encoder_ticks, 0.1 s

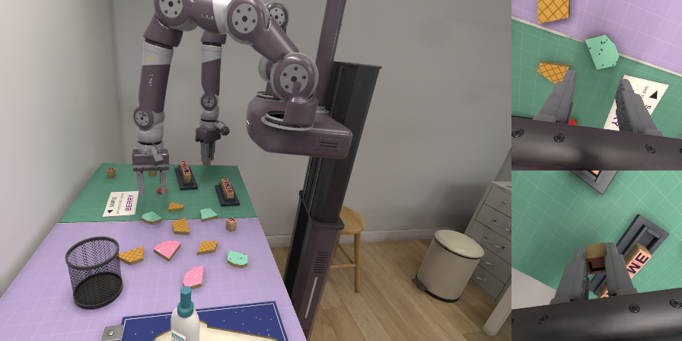R joints -10 12 71 97 9 0 33, 283 -151 999, -1 0 -100, 53 84 -1, 23. L joints -12 49 24 96 -1 11 -60, 419 115 986, 0 0 -100, 96 30 0, 49. Torso joints 930. Base. Camera 196 852 1392, -10 -91 -39, -99 6 11
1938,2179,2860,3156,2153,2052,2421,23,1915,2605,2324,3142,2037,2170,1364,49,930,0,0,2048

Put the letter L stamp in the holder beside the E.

1921,2235,2797,3106,2089,2108,2735,14,1914,2598,2324,3148,2038,2171,1364,49,927,0,0,2048
